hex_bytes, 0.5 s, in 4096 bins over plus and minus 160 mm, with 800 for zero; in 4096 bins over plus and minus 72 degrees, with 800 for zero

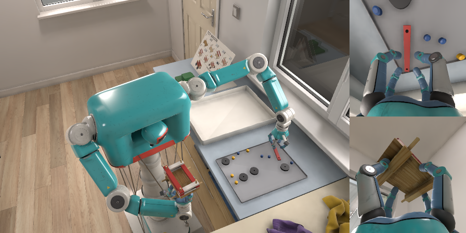R -32 900 591, 0 -100 1, 48 -1 -88, 93, tips 0 -53 123, 39 0 123, 0 53 123, -41 0 124. L 482 1144 972, 0 100 0, -68 0 -74, 40, tips 0 27 123, 26 0 123, 0 -27 123, -26 0 123. Base. Camera 1203, -4 68 73, 100 6 0

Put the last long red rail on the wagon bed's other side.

80080080080080080060C8008008008008008008007F38008008008008057F3833800800800AF0800800800800800800800800800800800800800800800
